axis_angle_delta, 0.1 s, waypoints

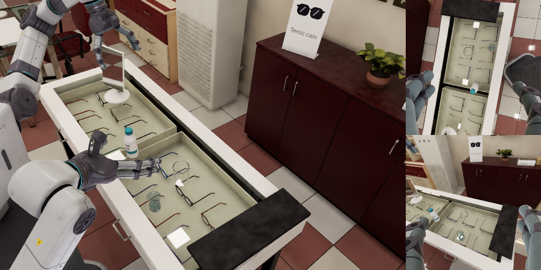R 518 -2 596, 30 84 -45, 94 -35 -3, 126, tips 0 -75 146, 12 74 147, -12 74 147. L 362 414 611, 32 -6 -95, -60 -78 -16, 115, tips 0 67 146, 12 -65 147, -12 -65 147. Camera 747 -497 1130, -8 74 -67, 99 13 2

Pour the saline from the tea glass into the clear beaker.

right position: 0.0 0.1 0.1; rotation: -0.34 0.25 0.91 0.3
left position: 4.5 -0.8 -4.9; rotation: -0.86 -0.50 -0.09 2.5; gripper: 9.3; thumb: 0.0 -1.0 0.0; index: 0.0 1.5 0.0; middle: 0.0 1.5 0.0
